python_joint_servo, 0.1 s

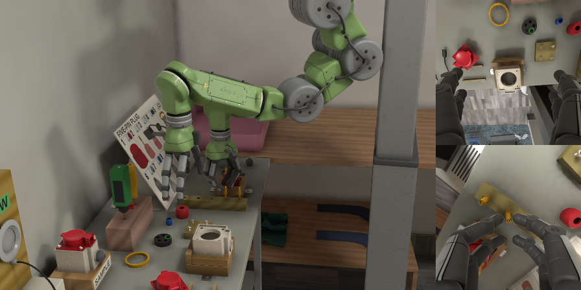R joints -42 -1 20 80 138 122 136, 372 67 855, 0 0 -100, 72 70 0, 13, tips 18 -14 146, 18 14 147, -18 13 146, -18 -14 146. L joints 31 -36 81 66 57 -144 117, 376 374 1007, 0 0 -100, 0 -100 0, 126, tips 18 74 147, 18 -74 147, -18 -74 147, -18 74 147. Torso joints 826. Base. Camera -68 1493 1582, 28 -89 -37, -96 -28 -4
right.servo_j([-0.736, -0.017, 0.345, 1.393, 2.403, 2.135, 2.368])
right.gripper.move(0.013)
right.move_thumb(0.018, -0.014, 0.146)
right.move_index(0.018, 0.014, 0.147)
right.move_middle(-0.018, 0.013, 0.146)
right.move_ring(-0.018, -0.014, 0.146)
left.servo_j([0.537, -0.628, 1.414, 1.153, 1.000, -2.521, 2.033])
left.gripper.move(0.126)
left.move_thumb(0.018, 0.074, 0.147)
left.move_index(0.018, -0.074, 0.147)
left.move_middle(-0.018, -0.074, 0.147)
left.move_ring(-0.018, 0.074, 0.147)
torso.move(0.826)
base.move(0.000, 0.000, 0.000)

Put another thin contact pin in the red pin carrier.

right.servo_j([-0.735, -0.015, 0.344, 1.391, 2.405, 2.132, 2.368])
right.gripper.move(0.005)
right.move_thumb(0.018, -0.010, 0.146)
right.move_index(0.018, 0.010, 0.147)
right.move_middle(-0.018, 0.009, 0.146)
right.move_ring(-0.018, -0.010, 0.146)
